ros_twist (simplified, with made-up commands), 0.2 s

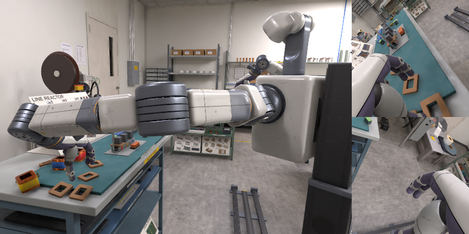R 468 -368 1125, 0 -1 -100, 100 0 0, 66, tips 15 6 125, 24 87 126, 6 87 126, -9 40 66, -21 39 60. L 398 608 947, 13 -17 -98, -56 80 -22, 67, tips 15 -6 124, 24 -88 125, 6 -88 126, -9 -40 66, -22 -39 59. Base. Camera -257 814 1223, 73 -66 -18, -66 -75 2

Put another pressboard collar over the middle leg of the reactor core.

right_twist: {linear: {x: 0.000, y: 0.000, z: 0.000}, angular: {x: 0.00, y: 0.00, z: 0.00}}
right_gripper: {position: 0.066}
right_thumb: {thumb_x: 0.000, thumb_y: 0.000, thumb_z: 0.000}
right_index: {index_x: 0.000, index_y: 0.000, index_z: 0.000}
right_middle: {middle_x: 0.000, middle_y: 0.000, middle_z: 0.000}
right_ring: {ring_x: 0.000, ring_y: 0.000, ring_z: 0.000}
right_little: {little_x: 0.000, little_y: 0.000, little_z: 0.000}
left_twist: {linear: {x: 0.001, y: 0.001, z: 0.007}, angular: {x: 0.07, y: 0.05, z: 0.56}}
left_gripper: {position: 0.064}
left_thumb: {thumb_x: 0.000, thumb_y: -0.006, thumb_z: 0.000}
left_index: {index_x: 0.000, index_y: 0.010, index_z: 0.000}
left_middle: {middle_x: 0.000, middle_y: 0.010, middle_z: 0.000}
left_ring: {ring_x: 0.000, ring_y: 0.000, ring_z: 0.000}
left_little: {little_x: 0.000, little_y: 0.000, little_z: 0.000}
cmd_vel: {linear: {x: 0.000, y: 0.000}, angular: {z: 0.00}}
